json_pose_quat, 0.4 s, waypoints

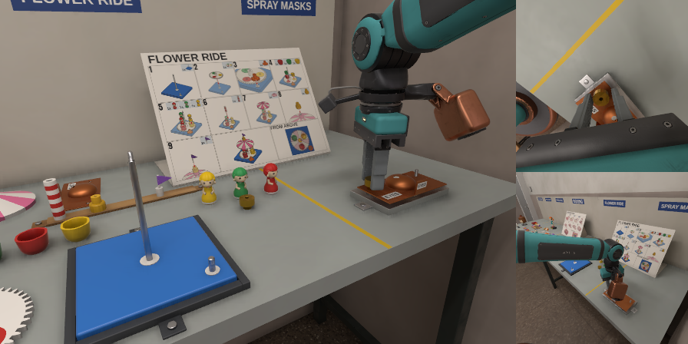R 737 -121 43, 0 0 -100, 91 -41 -1, 34. Camera 347 283 263, 85 -39 -36, -43 -90 -3
{"arm": {"position": [0.737, -0.121, 0.043], "rotation": [0.002, -0.840, -0.543, 0.001], "gripper": 0.034}}

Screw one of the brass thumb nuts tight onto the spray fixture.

{"arm": {"rotation": [0.001, -0.443, -0.896, 0.001]}}
